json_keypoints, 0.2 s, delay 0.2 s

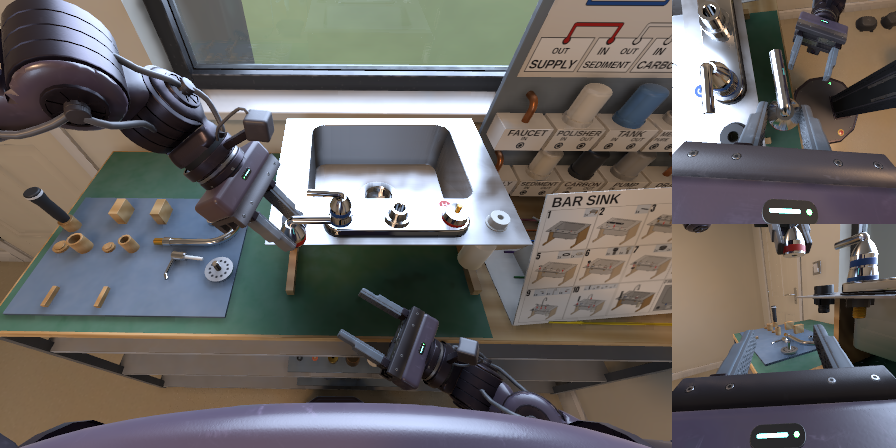R 290 -33 184, 46 86 19, 88 -47 0, 66. L 369 65 308, -15 -56 -81, -97 25 0, 35. Base. Head 0 53. Camera 127 0 646, 60 0 -80, 0 -100 0
{"right": {"points": [234.1, -136.8, 160.7, 251.9, -12.8, 183.9, 327.6, -53.4, 184.1]}, "left": {"points": [386.9, 133.0, 405.3, 342.5, 72.3, 307.8, 396.1, 58.3, 307.8]}, "base": [0.0, 0.0, 0.000], "head": [0.001, 0.925]}

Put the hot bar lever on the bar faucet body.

{"right": {"points": [234.2, -137.1, 160.7, 251.9, -13.0, 183.9, 327.6, -53.6, 184.1]}, "left": {"points": [414.3, 38.2, 417.6, 374.9, -25.0, 320.7, 419.3, -36.1, 320.7]}, "base": [-0.1, -0.2, 0.000]}
